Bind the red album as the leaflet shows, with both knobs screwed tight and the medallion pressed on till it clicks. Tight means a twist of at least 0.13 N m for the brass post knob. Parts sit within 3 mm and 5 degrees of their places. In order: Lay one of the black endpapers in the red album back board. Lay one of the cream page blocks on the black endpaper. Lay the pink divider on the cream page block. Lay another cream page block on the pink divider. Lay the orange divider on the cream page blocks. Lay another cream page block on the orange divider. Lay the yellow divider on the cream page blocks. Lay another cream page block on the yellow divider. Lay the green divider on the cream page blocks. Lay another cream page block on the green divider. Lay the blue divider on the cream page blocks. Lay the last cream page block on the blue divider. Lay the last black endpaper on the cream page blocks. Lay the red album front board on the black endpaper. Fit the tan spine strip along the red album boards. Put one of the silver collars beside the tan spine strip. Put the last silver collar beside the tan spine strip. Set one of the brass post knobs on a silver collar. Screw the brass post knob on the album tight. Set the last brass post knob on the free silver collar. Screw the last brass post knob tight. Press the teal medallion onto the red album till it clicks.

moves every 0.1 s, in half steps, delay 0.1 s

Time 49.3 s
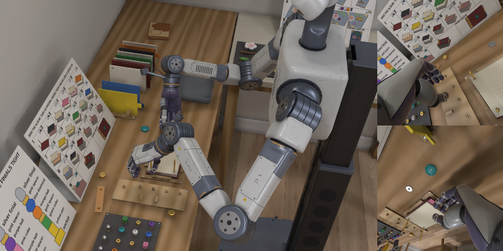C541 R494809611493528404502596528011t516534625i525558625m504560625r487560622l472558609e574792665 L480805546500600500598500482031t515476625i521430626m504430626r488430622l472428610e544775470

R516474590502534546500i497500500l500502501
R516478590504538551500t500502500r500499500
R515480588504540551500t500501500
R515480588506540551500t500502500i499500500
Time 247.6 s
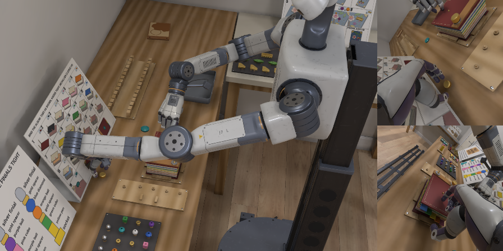C541 R502811599495598483474482405041t515508617i515586618m506543574r490540566l479539560e568775685 L441818557493600502449498414032t515477624i523429626m506430625r490460566l479461559e505751520

hold
hold
L500502500
hold
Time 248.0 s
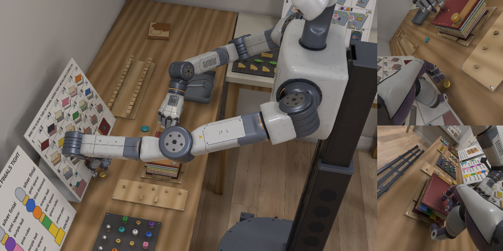C541 R502811599495598483474482405041t515508617i515586618m506543574r490540566l479539560e568775685 L441818557493600502449498414032t515477624i523429626m506430625r490460566l479461559e505751520

hold
hold
L504504504
L509510509
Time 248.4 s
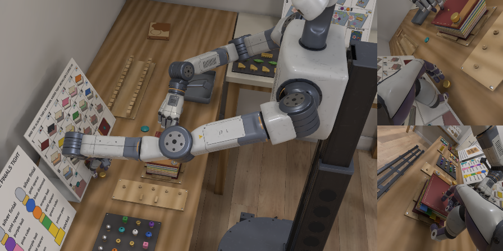C541 R502811599496598483474482405041t515508617i515586618m506543574r490540566l479539560e568775685 L441819557493600502449498414032t515477624i523429626m506430625r490460566l479461559e505751520

L511522509
L507528507
L504526504
L502518504t500495500i500506500m500505500
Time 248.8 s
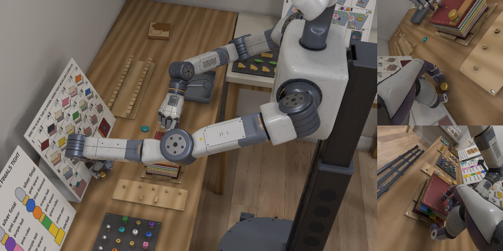C541 R502811599495598483474482405041t515508617i515586618m506543574r490540566l479539560e568775685 L443823558493600502449498414032t515477624i523429626m506430625r490460566l479461559e506753520

L500510500t500491500
Lt500496500i500506500m500505500
Lt500497500i500506500m500505500
Lt500501500i500501500m501500500
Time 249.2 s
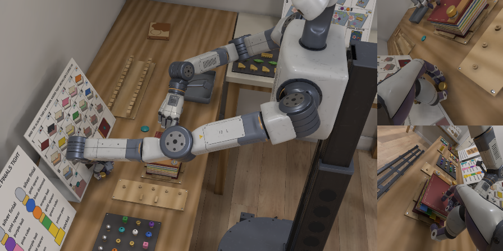C541 R502811599495598483474482405041t515508617i515586618m506543574r490540566l479539560e568775685 L443824558493600502449498414020t515471624i523436626m506436625r490460566l479461559e506753523

Lt500495499i500503499m500502499
Lt501486496i499507497m500505497r500500497l500500498
Lt502479493i499511496m499510496
Lt501484495i499509497m499507497r500500497l500500497
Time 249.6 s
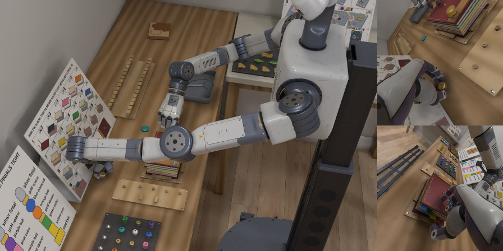C541 R502811599496598483474482405041t515508617i515586618m506543574r490540566l479539560e568775685 L443825558493600502449498414014t515467623i524438625m506438624r490460564l479461558e506753523

Lt501486496r500500497
Lm500506498r500500497l501499498
L500496500r500500497l501499498
L502488500r500500497l500499498
